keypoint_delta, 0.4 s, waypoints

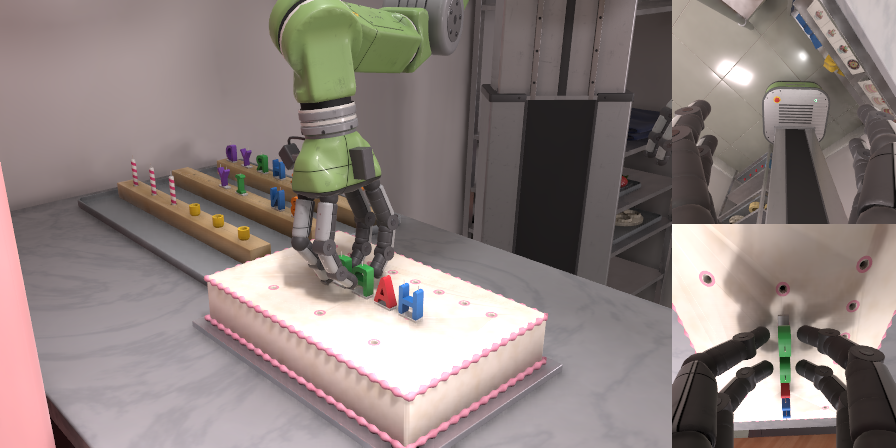R 12 320 693, 14 98 -11, 75 -3 67, 24, tips 18 -20 147, 18 20 147, -18 19 147, -18 -19 147. L 504 255 909, 0 100 0, -100 0 4, 126, tips 18 74 147, 18 -74 147, -18 -74 147, -18 74 147. Base. Camera 414, 0 36 93, 100 1 0

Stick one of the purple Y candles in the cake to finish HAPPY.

R494465521504501503498501497t500500500i500500500m500500500r500500500 L500500500500500500500500500 B500500500
